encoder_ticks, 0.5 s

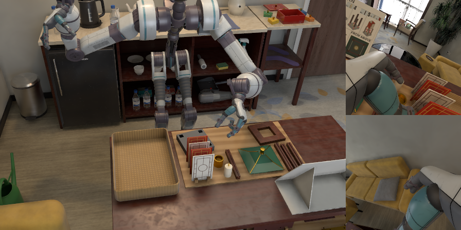R joints 9 59 85 129 71 -108 100, 394 -653 1257, 75 33 -58, 18 -94 -29, 119, tips 21 -14 152, 30 130 154, 6 130 155. L joints 67 33 -31 106 33 -60 86, 862 95 956, 33 -74 -59, -90 -43 4, 40, tips 22 -16 153, 22 -99 155, 8 -54 93. Torso joints 402. Base. Camera 2075 -376 2015, -78 14 -61, 17 99 1
2145,2722,3017,3514,2861,815,3182,119,21,-14,152,30,130,154,6,130,155,2809,2421,1693,3250,2421,1368,3029,40,22,-16,153,22,-99,155,8,-54,93,402,0,0,2048

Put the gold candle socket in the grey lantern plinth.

2145,2722,3018,3514,2861,815,3182,119,21,-14,152,30,130,154,6,130,155,2784,2411,1680,3169,2409,1474,2961,40,22,-17,153,22,-99,155,8,-54,93,402,0,0,2048
